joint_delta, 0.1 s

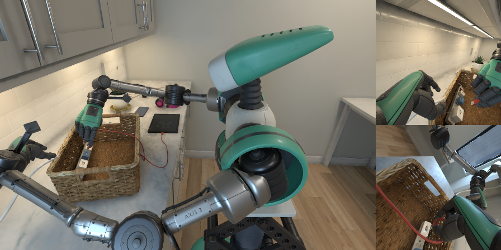R joints 89 24 -63 72 101 -76 -63, 583 -9 1077, 29 9 -95, -21 98 3, 2, tips 10 33 124, 17 56 126, 6 45 63, -10 43 56, -22 42 51. L joints 74 29 -38 60 101 -66 -2, 660 104 1112, -14 -73 -67, -88 41 -26, 17, tips 15 -25 124, 15 -69 125, 7 -44 74, -10 -40 66, -21 -39 59. Torso joints 258. Base. Camera 182 604 1494, 7 -88 -47, -100 -8 1

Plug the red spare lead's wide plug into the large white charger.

R474509514506513517461498t508530487i505470484m500500500r500500500l501500500 L499502500502500500501501t500500500i500500500m500500499r500500500l500500500 B500500500
